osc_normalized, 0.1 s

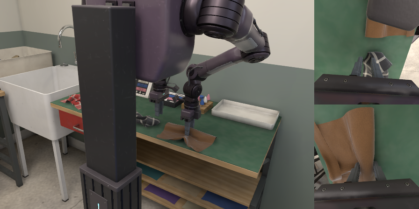R 395 -1 834, 0 0 -100, 100 4 0, 34. L 401 179 877, 0 0 -100, -100 -5 0, 22. Base. Camera -565 -488 1404, 76 53 -38, 58 -81 2

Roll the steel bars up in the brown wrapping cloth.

[0.000, 0.000, 0.000, 0.001, -0.005, 0.000, 0.56, 0.000, 0.000, 0.000, 0.000, 0.000, 0.000, 0.60, 0.000, 0.000, 0.000]
